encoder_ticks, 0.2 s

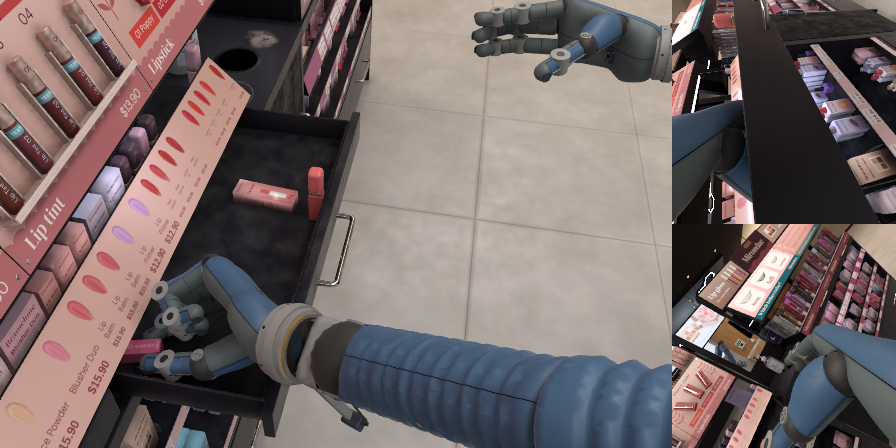R joints 130 48 -8 138 -33 88 64, 611 -425 199, 86 51 -6, 51 -85 -12, 154, tips 26 -17 196, 37 167 199, 7 168 200, -22 168 194. L joints 93 11 40 59 -21 21 -102, 1030 112 19, 85 27 -46, -31 95 -1, 4, tips 26 -54 197, 29 -98 200, 11 -70 110, -18 -65 97. Torso joints 335. Camera 704 556 773, 13 -68 -72, -98 -20 0
3527,2599,1958,3621,1678,3046,2771,154,26,-17,196,37,167,199,7,168,200,-22,168,194,3108,2169,2506,2723,1810,2285,893,4,26,-54,197,29,-98,200,11,-70,110,-18,-65,97,335

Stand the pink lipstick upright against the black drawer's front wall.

3528,2599,1957,3621,1679,3046,2770,154,26,-17,196,37,167,199,7,168,200,-22,168,194,3121,2216,2561,2763,1730,2181,922,0,27,-62,196,31,-88,197,11,-70,105,-18,-66,93,335
